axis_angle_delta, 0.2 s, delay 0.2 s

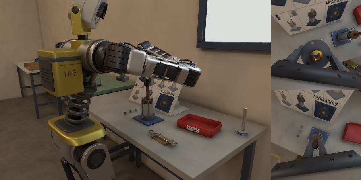R 401 -18 216, 29 17 -94, 51 -86 0, 15. L 407 209 210, 28 -19 -94, -56 -83 0, 84. Base. Camera -364 -765 473, 64 72 -26, 74 -67 -2

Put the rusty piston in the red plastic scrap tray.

right position: 1.2 -3.0 4.2; rotation: -0.04 0.07 -1.00 4.2; gripper: 0.0
left position: 0.0 0.0 0.1; gripper: 7.3
base: 0.0 0.0 0.0
